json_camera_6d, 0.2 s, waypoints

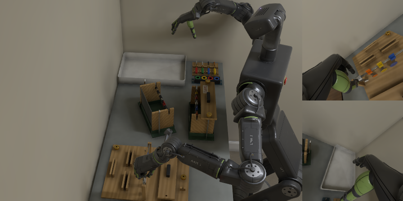R 171 -346 1972, 1 74 67, -92 -25 30, 96, tips 15 -12 123, 21 106 124, 4 106 125, -13 107 122, -28 104 102. L -26 300 1534, 0 75 67, 99 7 -8, 8, tips 16 -30 124, 15 -63 125, 6 -44 73, -10 -40 66, -21 -39 59. Base. Camera 1390, -1 -74 -67
{"right": {"position": [0.171, -0.346, 1.972], "rotation": [-0.392, 0.617, -0.682, -0.920, -0.254, 0.299], "gripper": 0.096, "thumb": [0.015, -0.012, 0.123], "index": [0.021, 0.106, 0.124], "middle": [0.004, 0.106, 0.125], "ring": [-0.013, 0.107, 0.122], "little": [-0.028, 0.104, 0.102]}, "left": {"position": [-0.026, 0.300, 1.534], "rotation": [0.104, -0.662, 0.742, 0.995, 0.066, -0.081], "gripper": 0.008, "thumb": [0.016, -0.030, 0.124], "index": [0.015, -0.063, 0.125], "middle": [0.006, -0.044, 0.073], "ring": [-0.010, -0.040, 0.066], "little": [-0.021, -0.039, 0.059]}, "base": [0.000, 0.000, 0.000]}

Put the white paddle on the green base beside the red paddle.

{"right": {"position": [0.171, -0.346, 1.972], "rotation": [-0.392, 0.617, -0.683, -0.920, -0.255, 0.299], "gripper": 0.096, "thumb": [0.015, -0.012, 0.123], "index": [0.021, 0.106, 0.124], "middle": [0.004, 0.106, 0.125], "ring": [-0.013, 0.107, 0.122], "little": [-0.028, 0.104, 0.102]}, "left": {"position": [-0.028, 0.311, 1.545], "rotation": [0.102, -0.664, 0.741, 0.995, 0.065, -0.078], "gripper": 0.005, "thumb": [0.016, -0.033, 0.123], "index": [0.015, -0.060, 0.124], "middle": [0.006, -0.044, 0.072], "ring": [-0.010, -0.040, 0.064], "little": [-0.021, -0.039, 0.058]}, "base": [0.000, 0.000, 0.000]}
